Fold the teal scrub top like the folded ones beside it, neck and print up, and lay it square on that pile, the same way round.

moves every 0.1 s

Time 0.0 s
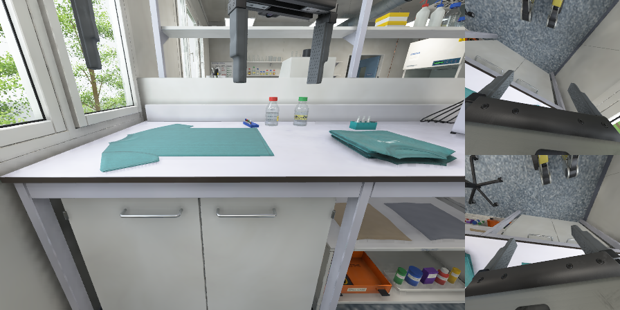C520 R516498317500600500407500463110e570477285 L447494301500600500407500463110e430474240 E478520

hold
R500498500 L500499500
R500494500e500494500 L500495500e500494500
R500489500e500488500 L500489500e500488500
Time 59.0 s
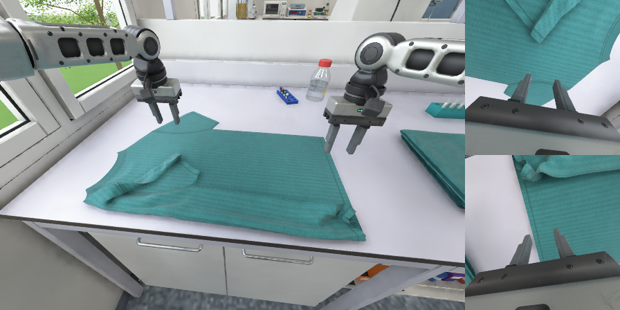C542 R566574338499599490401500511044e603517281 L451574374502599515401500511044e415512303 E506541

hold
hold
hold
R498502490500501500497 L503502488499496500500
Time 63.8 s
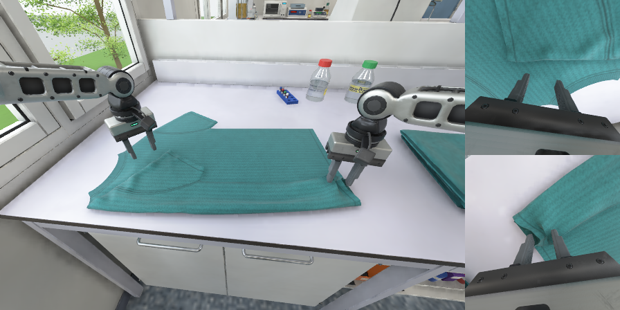C542 R569591329499600496403501525035e611522274 L431591359497600504424500435051e399518295 E506541

R500481515503497500503e496490502 L499480510503508503500
R501480515503497499500e495492504 L500479510502508503500
R501482514503497499500e495493504 L502482509502507502500
R500489508 L501489506502504501500
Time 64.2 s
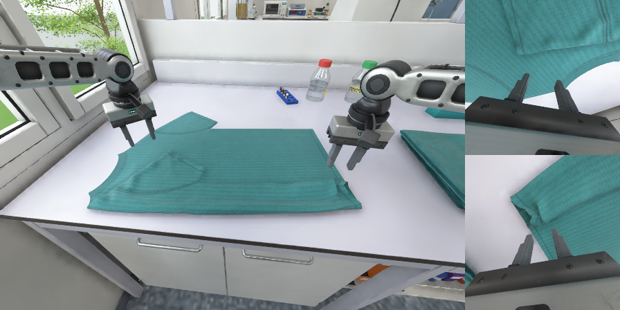C542 R569583335500600500402500521038e609518275 L431583363494599508417500444051e401514296 E506541

L500496502
hold
R500500500
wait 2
B502500500
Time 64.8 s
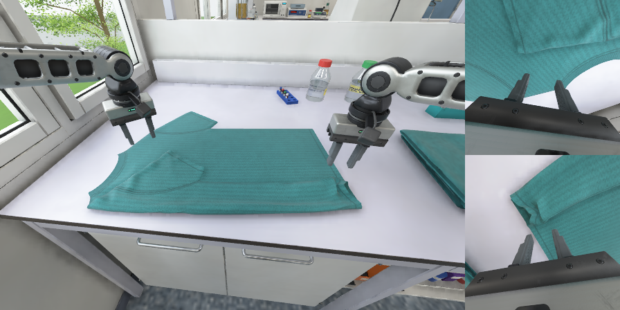C542 R569583336500600500402500521038e609518276 L431583363494599509417500444051e401514296 E506541

B504500500
B506500500
B508500500
B509500500
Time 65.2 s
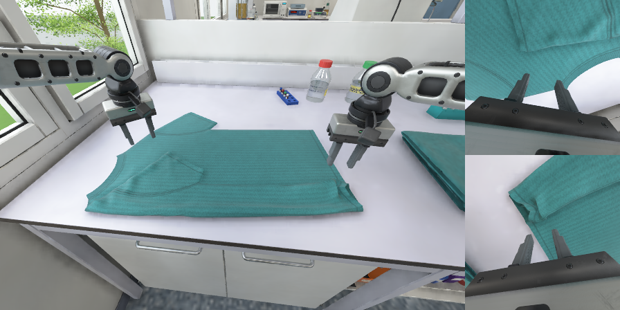C541 R569583336500600500402500521038e609518276 L431583363494599509417500444051e401514296 E506541

B509500500
B510500500
B510500500
B510500500
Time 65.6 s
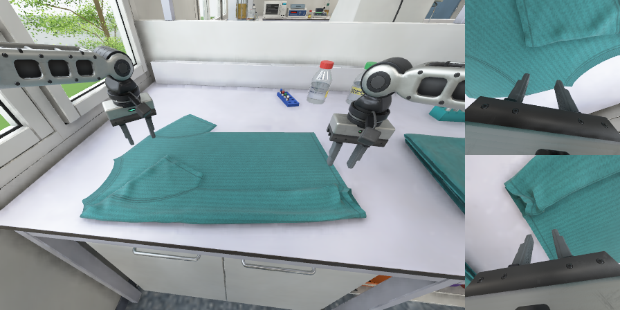C541 R569583335500600500402500521038e609518276 L431583363494599509417500444051e401514296 E506541

B509500500
B509500500
B507500500
B506500500
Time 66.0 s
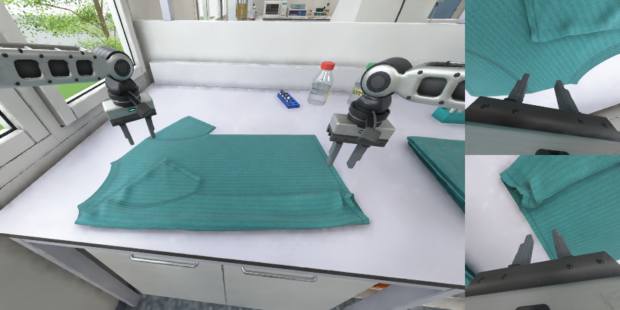C542 R569583335500600500402500521038e609518275 L431583363494599509417500444051e401514296 E506541

B504500500
B503500500
hold
hold
